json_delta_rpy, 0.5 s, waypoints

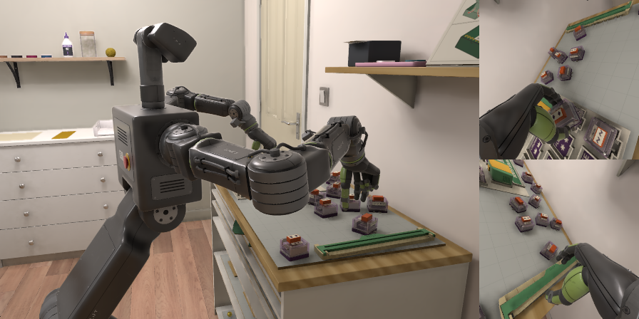R 422 -357 1001, 0 0 -100, 94 35 0, 66, tips 15 6 125, 24 87 125, 6 88 125, -10 40 66, -21 39 59. L 455 122 980, 1 5 -100, -68 74 4, 47, tips 15 -16 124, 23 -78 125, 7 -78 126, -10 -43 56, -22 -42 51. Base. Camera -258 -1013 1339, 46 85 -24, 88 -48 -1

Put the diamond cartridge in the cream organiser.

{"right": {"position": {"x": 0.0, "y": 0.3, "z": 0.0}, "thumb": {"thumb_x": 0.1, "thumb_y": 0.1, "thumb_z": 0.0}, "index": {"index_x": -0.1, "index_y": -0.2, "index_z": 0.0}, "middle": {"middle_x": -0.1, "middle_y": 0.6, "middle_z": 0.0}, "ring": {"ring_x": -0.1, "ring_y": -0.1, "ring_z": 0.0}, "little": {"little_x": 0.2, "little_y": 0.3, "little_z": -0.5}}, "left": {"position": {"x": 39.2, "y": 122.8, "z": -0.2}, "rotation": {"roll": 2.1, "pitch": 0.0, "yaw": 10.0}, "grip": 0.33, "thumb": {"thumb_x": 2.0, "thumb_y": -20.5, "thumb_z": -4.0}, "index": {"index_x": -1.0, "index_y": 9.8, "index_z": -1.8}, "middle": {"middle_x": -0.3, "middle_y": 10.4, "middle_z": -2.4}, "ring": {"ring_x": -0.6, "ring_y": 0.4, "ring_z": 0.2}, "little": {"little_x": 0.7, "little_y": 0.8, "little_z": 0.7}}, "base": {"forward": -0.2, "left": 0.0, "turn_left": 0.0}}
